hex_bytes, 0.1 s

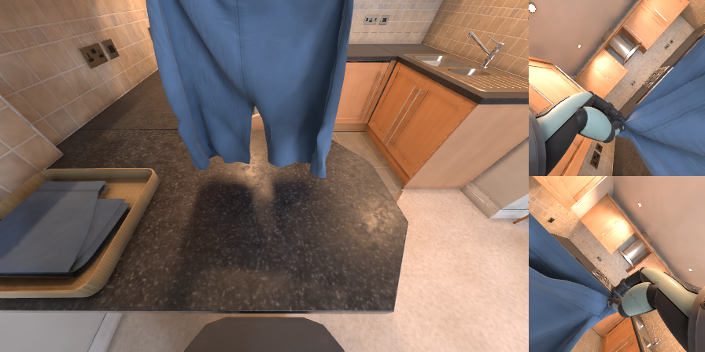R 150 -70 448, 1 85 53, 0 -53 85, 0, tips 15 39 102, 19 47 106, 6 44 104. L -189 -68 452, 0 85 52, -1 52 -85, 0, tips 12 -40 101, 19 -47 105, 3 -46 103. Base. Head 0 39. Camera 1364, 0 73 69, 100 0 0

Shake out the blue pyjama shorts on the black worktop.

80F88185C7C87FD806FFF80080080080080080080080080080078185484A7FA806FFF800800800800800800800800800800800800800800
